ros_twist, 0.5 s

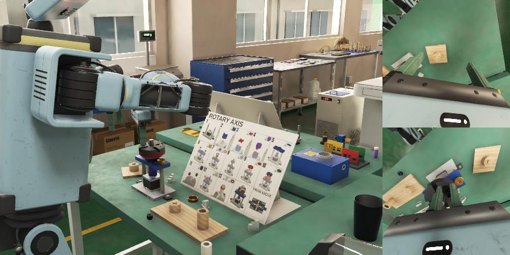R 354 24 195, 0 1 -100, 35 94 1, 19. L 386 266 202, 0 0 -100, 71 70 0, 106. Base. Camera -389 -1135 643, 62 73 -28, 76 -65 -2

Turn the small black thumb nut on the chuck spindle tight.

right_twist: {linear: {x: 0.003, y: 0.002, z: 0.000}, angular: {x: 0.00, y: -0.01, z: 0.67}}
right_gripper: {position: 0.012}
left_twist: {linear: {x: 0.000, y: 0.000, z: 0.000}, angular: {x: 0.00, y: 0.00, z: 0.00}}
left_gripper: {position: 0.106}
cmd_vel: {linear: {x: 0.000, y: 0.000}, angular: {z: 0.000}}
